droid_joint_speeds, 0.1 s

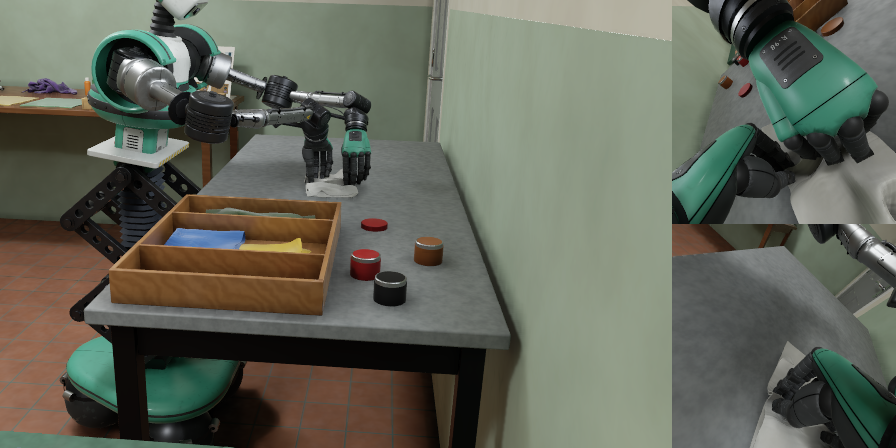R joints 81 40 -84 99 100 -58 -43, 458 -22 858, 1 0 -100, -7 100 -1, 0, tips 14 36 125, 21 51 126, 5 52 126, -14 49 123, -28 49 109. L joints 74 21 -68 70 91 -67 -46, 560 -16 857, -1 0 -100, -7 100 0, 0, tips 16 -41 125, 21 -55 127, 3 -52 126, -13 -47 122, -28 -49 110. Torso joints 227. Base. Camera 685 -1802 1325, -8 95 -32, 99 10 3

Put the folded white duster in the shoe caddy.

[0.11, 0.05, 0.09, 0.13, 0.04, -0.12, 0.13, 1.00, 0.000, 0.000, 0.000, 0.000, 0.000, 0.000, 0.000, 0.000, 0.000, 0.000, 0.000, 0.000, 0.000, 0.000, 0.000, 0.11, 0.04, 0.05, 0.14, 0.00, -0.15, 0.11, 0.99, 0.000, 0.000, 0.000, 0.000, 0.000, 0.000, 0.000, 0.000, 0.000, 0.000, 0.000, 0.000, 0.000, 0.000, 0.000, 0.001, 0.000, 0.000, 0.00]
